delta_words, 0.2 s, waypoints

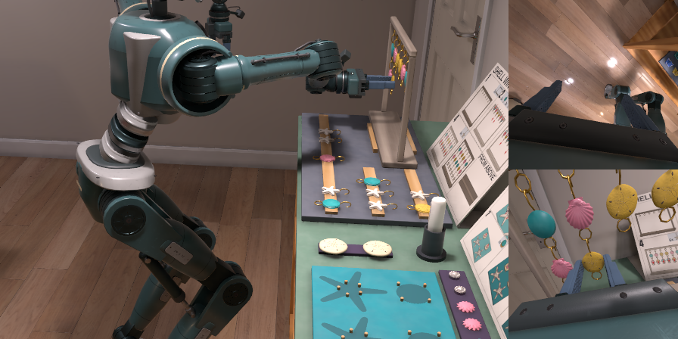R 399 562 1863, 100 -2 -4, -4 1 -100, 38. L -103 592 2212, 0 100 0, 42 0 -91, 110. Base. Camera 722, 1 41 91, 100 -2 0

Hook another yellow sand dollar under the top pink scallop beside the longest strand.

R down 1 tipaway 0 open 6 L right 0 B500500500
